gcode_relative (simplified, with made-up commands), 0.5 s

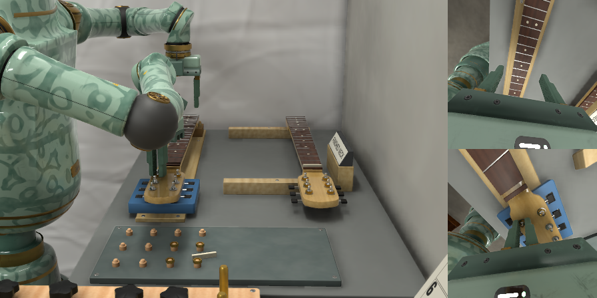R 321 33 52, 0 -1 -100, 94 -33 0, 12. L 343 314 141, 0 0 -100, 100 0 0, 75. Base. Camera 502 -1183 469, -3 96 -29, 100 3 -1

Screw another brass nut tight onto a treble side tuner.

T1 G91 G1 X0.5 Y0.1 Z-0.4 A0.0 B0.2 C0.1 S22.1
